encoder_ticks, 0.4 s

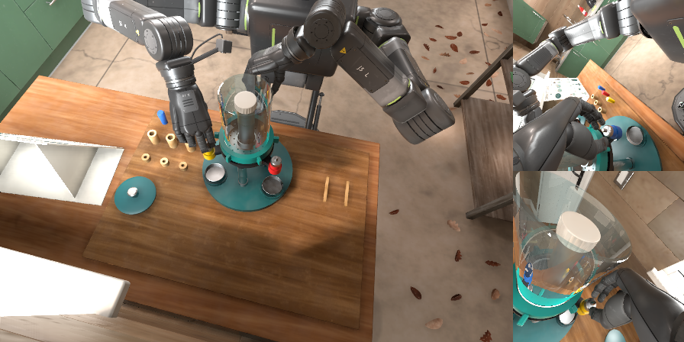R joints 130 52 -96 110 95 -68 30, 505 -159 213, 0 0 -100, 86 51 0, 14, tips 15 32 125, 24 62 126, 6 61 125, -10 40 66, -21 39 60. L joints 104 18 -56 115 98 -84 -2, 351 -53 233, 20 -2 -98, 13 99 0, 20, tips 15 -30 124, 24 -65 126, 6 -65 126, -10 -40 66, -21 -39 59. Torso joints 170. Base. Camera 828 25 755, -44 -8 -89, -21 98 1
3531,2638,960,3296,3132,1274,2394,14,15,32,125,24,62,126,6,61,125,-10,40,66,-21,39,60,3234,2258,1415,3352,3160,1098,2030,20,15,-30,124,24,-65,126,6,-65,126,-10,-40,66,-21,-39,59,170,0,0,2048

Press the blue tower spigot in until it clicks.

3531,2639,960,3297,3132,1275,2395,14,15,33,125,24,61,126,6,61,125,-10,40,66,-21,39,60,3209,2245,1390,3339,3123,1117,2016,20,15,-29,125,24,-65,125,6,-64,125,-10,-39,65,-22,-39,59,170,0,0,2048
